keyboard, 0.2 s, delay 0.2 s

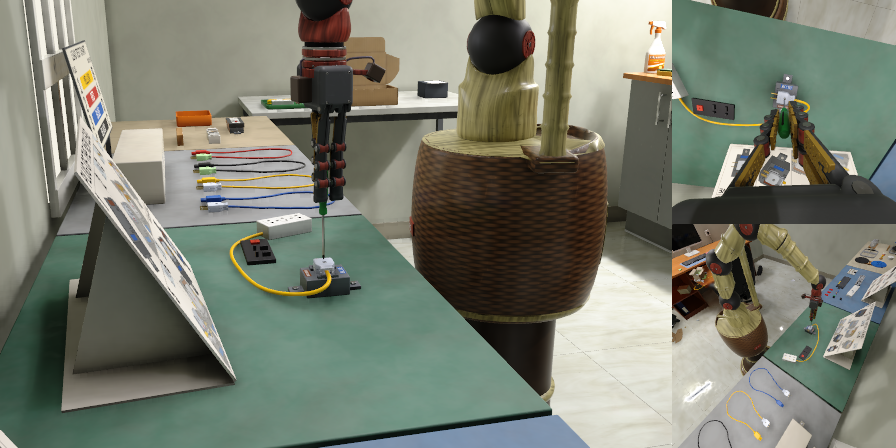R -19 254 1052, -1 100 0, 43 0 -90, 15. Base. Camera 419, 0 29 96, 100 1 0

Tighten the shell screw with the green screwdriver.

> a1 w1 q24 x8
